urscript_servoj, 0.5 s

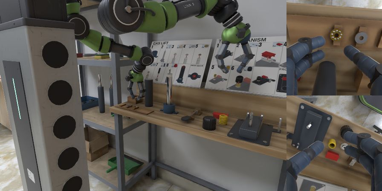R joints 25 -15 121 -23 -74 -145, 372 -400 264, 0 0 -100, -50 86 0, 30, tips 0 -24 145, 12 23 147, -12 23 147. L joints -30 5 69 -34 -96 -57, 416 94 76, 0 0 -100, 1 100 0, 28, tips 0 23 146, 12 -22 147, -12 -22 146. Torso joints 817. Base. Camera -339 -568 337, 75 61 -24, 63 -78 -1
servoj([0.4316, -0.2544, 2.1154, -0.3970, -1.2833, -2.5297]) # right
rq_move(195) # right
set_thumb([0.000, -0.024, 0.145]) # right
set_index([0.012, 0.023, 0.147]) # right
set_middle([-0.012, 0.023, 0.147]) # right
servoj([-0.5317, 0.0853, 1.2125, -0.5908, -1.6766, -0.9938]) # left
rq_move(199) # left
set_thumb([0.000, 0.023, 0.146]) # left
set_index([0.012, -0.022, 0.147]) # left
set_middle([-0.012, -0.022, 0.146]) # left
set_torso([0.817])
set_base([0.000, 0.000, 0.0000])

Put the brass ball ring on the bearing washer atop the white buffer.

rq_move(194) # right
servoj([-0.5175, 0.0988, 1.1158, -0.5896, -1.6100, -0.9401]) # left
rq_move(200) # left
set_index([0.012, -0.022, 0.146]) # left
set_base([0.000, 0.000, 0.0001])
